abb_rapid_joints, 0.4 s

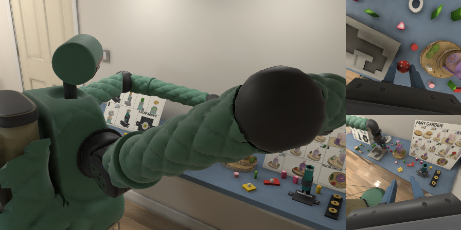R joints 9 125 -12 116 -17 45 115, 629 -476 388, 40 60 -70, 84 -55 0, 35. L joints 90 33 -94 102 89 -87 100, 760 49 99, -1 2 -100, 51 -86 -2, 33. Torso joints 577. Base. Camera -304 -910 795, 61 71 -36, 77 -64 2
T_ROB_R: MoveAbsJ [9.2,124.8,-12.4,115.7,-16.8,45.3,115.3], vmax, fine, tool0;
T_ROB_R: g_MoveTo 34.8;
T_ROB_L: MoveAbsJ [90.3,32.5,-94.1,102.2,89.2,-87.0,100.5], vmax, fine, tool0;
T_ROB_L: g_MoveTo 32.6;
Set_torso [577.3];
Set_base [0.0,0.0,0.0];

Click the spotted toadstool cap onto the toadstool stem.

T_ROB_R: MoveAbsJ [9.4,125.1,-12.1,115.6,-16.5,45.7,115.6], vmax, fine, tool0;
T_ROB_L: MoveAbsJ [90.5,23.3,-93.7,93.6,89.5,-87.0,98.3], vmax, fine, tool0;
T_ROB_L: g_MoveTo 25.9;
Set_torso [571.5];
